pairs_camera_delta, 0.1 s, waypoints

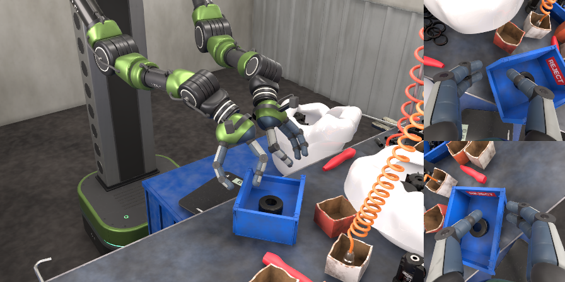R 68 90 974, 12 98 -15, -98 14 13, 42, tips 0 -30 145, 12 29 146, -12 29 146. L 200 37 1064, 50 87 -4, -61 32 -73, 42, tips 0 30 145, 12 -29 147, -12 -29 147. Camera 800, 0 -86 -51

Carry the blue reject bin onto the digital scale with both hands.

R: position x=-4 y=+44 z=+10 grip=+1 thumb thumb_x=+0 thumb_y=+0 thumb_z=+0 index index_x=+0 index_y=+0 index_z=+0 middle middle_x=+0 middle_y=+0 middle_z=+0 | L: position x=+0 y=+48 z=+29 rotation rx=-0.2 ry=+0.2 rz=+0.2 grip=+1 thumb thumb_x=+0 thumb_y=+0 thumb_z=+0 index index_x=+0 index_y=+0 index_z=+0 middle middle_x=+0 middle_y=+0 middle_z=+0
